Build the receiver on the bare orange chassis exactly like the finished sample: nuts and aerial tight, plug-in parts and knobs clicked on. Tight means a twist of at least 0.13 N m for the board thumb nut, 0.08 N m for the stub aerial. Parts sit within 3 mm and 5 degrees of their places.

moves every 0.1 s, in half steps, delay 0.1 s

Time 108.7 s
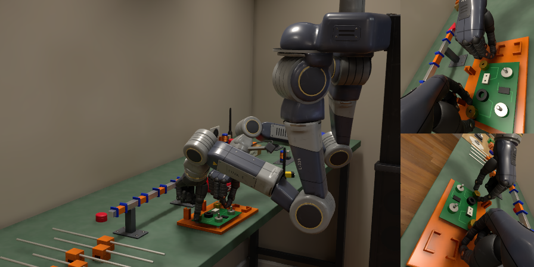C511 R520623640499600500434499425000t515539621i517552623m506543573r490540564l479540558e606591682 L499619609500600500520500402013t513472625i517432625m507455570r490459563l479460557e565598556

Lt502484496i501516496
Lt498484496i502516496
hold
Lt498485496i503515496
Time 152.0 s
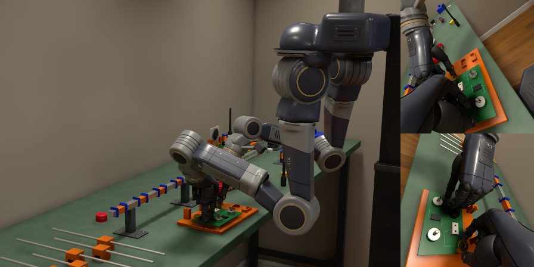C511 R512620632500600500414500449005t509532624i518560625m507544570r490542562l479540556e600593677 L506620607500600501463501407003t515466625i516440626m506456574r490460566l479461560e555599553

Rt507498500i498501500 Li499495501
Rt504495500i499504500
Rt503494500i499505500
Rt499496500i501503500 Li499494500
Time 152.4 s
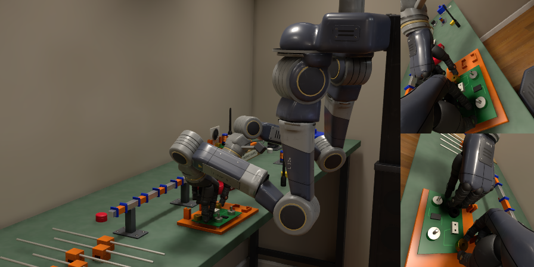C511 R513620632500600500414500449011t515528624i515563625m507544570r490542562l479540556e600593677 L506620607500600501463501407003t515467625i516441626m506456574r490460566l479461560e556599553

Rt492499500i507501500
Rt487504500i513497500
Rt486507500i514494500
Rt492508500i508492499
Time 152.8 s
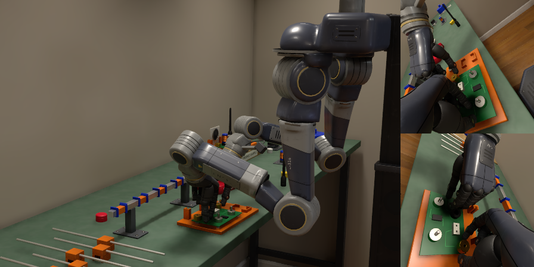C511 R513620631500600500414500449012t506527624i525564626m507544570r490542562l479540556e600593677 L506620606499600501463501407003t515465624i515439625m506456574r490460566l479461560e556599553

Rt501510500i500490498 Lt499506501
Rt509513498i494487496
Rt511513498i493485495
Rt510506499i494489496
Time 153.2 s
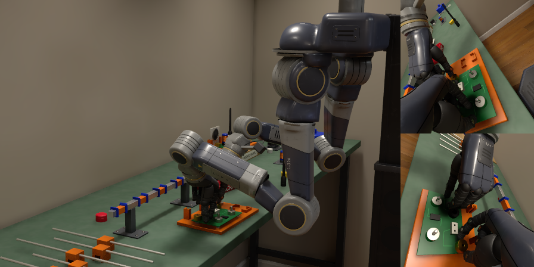C511 R512620632500600500414500449000t504537624i528557625m507544570r490542562l479540556e600593677 L506620606499600501463500407003t515466624i515439625m506456574r490460566l479461560e556599553

Rt511506499
Rt512506498i494490495 Lt499506502i499497502
hold
Rt513508497i494489495
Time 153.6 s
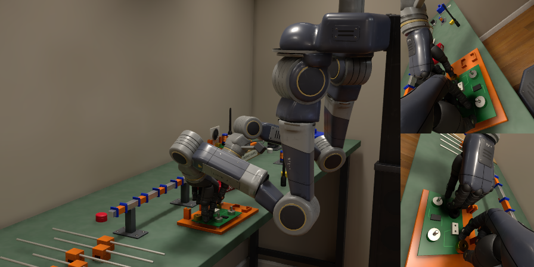C511 R512620632500600500414500449001t505536624i524558625m507544570r490542562l479540556e600593677 L506620606500600501463501407003t515466624i516440625m506456574r490460566l479461560e556599553

Ri495488495
Rt513511496i495487495
Rt512512496
Rt511513496i500487496 Li499495501
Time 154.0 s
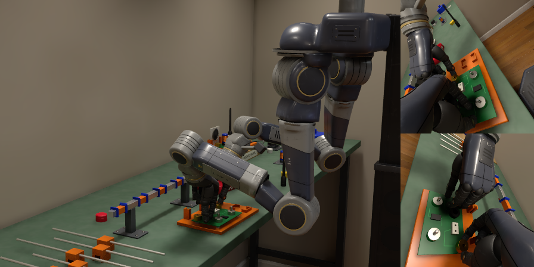C511 R512620632500600500414500449006t510532624i516560625m507544570r490542562l479540556e600593677 L506620607500600501463501407003t515467625i516441626m506456574r490460566l479461560e556599553

Rt505497500i500503500
R503500493t504494500i499505500
Rt502494500i500505500
Rt496497500i505502500
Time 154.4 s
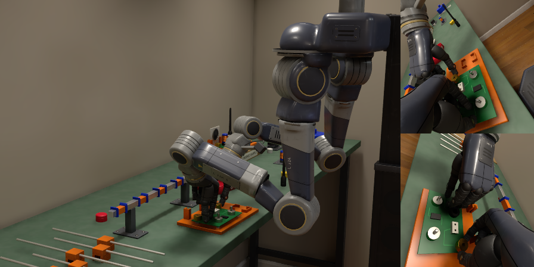C511 R513620632500600500414500449012t516528624i515564625m507544570r490542562l479540556e600593677 L506620607499600501463501407003t515466625i516440626m506456574r490460566l479461560e556599553

Rt489501500i511498500 Li499495501
Rt485506500i513494500
Rt489508500i510493500 Lt499507501
Rt497510500i503492499
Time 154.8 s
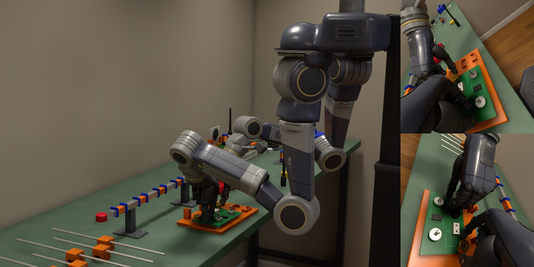C511 R513620632500600500414500449010t503529624i527562625m507544570r490542562l479540556e600593677 L506620606499600501463501407003t515466624i515440626m506456574r490460566l479461560e556599553

Rt506512499i496489497 Li499495501
Rt511513498i493485495
Rt511507499i494488496 Li499494501
Rt511506499
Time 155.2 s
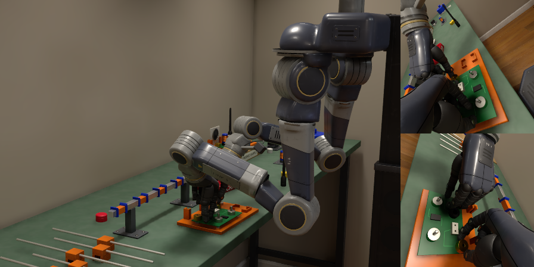C511 R512620632500600500414500449000t504538624i527557625m507544570r490542562l479540556e600593677 L506620607500600501463501407004t515467624i516440625m506456574r490460566l479461560e556599553

Ri495490496
Rt512507498i494489495
Rt513508497i494489495
Ri494488495
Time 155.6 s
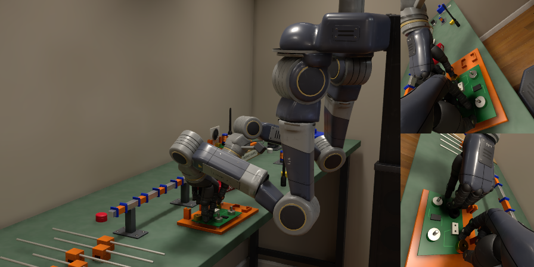C511 R512620632500600500414500449002t505535624i524559625m507544570r490542562l479540556e600593677 L506620606500600501463501407004t515466624i516439625m506456574r490460566l479461560e556599553

Rt513510496i496488495
Rt512512496i497487495
hold
Rt506498500i498501500
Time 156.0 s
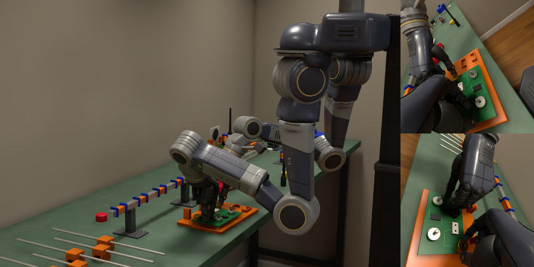C511 R512620632500600500414500449006t511531624i516560625m507544570r490542562l479540556e600593677 L506620606500600501463501407004t515466624i516440625m506456574r490460566l479461560e556599553

Rt505495500i499505500 Li499495502
Rt503494500i499505500
Rt498497500i503503500
Rt491500500i509500500 Lt500507502
